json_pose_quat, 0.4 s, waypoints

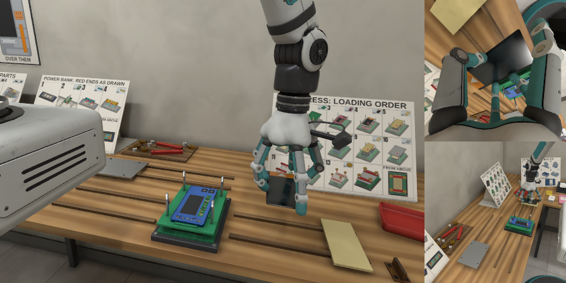R 378 -351 129, 0 0 -100, 1 100 0, 60, tips 0 -37 146, 90 -29 145, 22 31 146, -22 32 146, -90 -29 145. Base. Camera -93 -298 361, 93 19 -32, 22 -98 4
{"arm": {"position": [0.378, -0.351, 0.129], "rotation": [0.002, 0.003, 1.000, -0.001], "gripper": 0.060, "thumb": [0.000, -0.037, 0.146], "index": [0.090, -0.029, 0.145], "middle": [0.022, 0.031, 0.146], "ring": [-0.022, 0.032, 0.146], "little": [-0.090, -0.029, 0.145]}, "base": [0.000, 0.000, 0.000]}

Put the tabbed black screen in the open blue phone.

{"arm": {"position": [0.378, -0.211, 0.148], "rotation": [0.001, 0.003, 1.000, 0.001], "gripper": 0.045, "thumb": [0.000, -0.030, 0.144], "middle": [0.018, 0.025, 0.144], "ring": [-0.019, 0.026, 0.144]}}
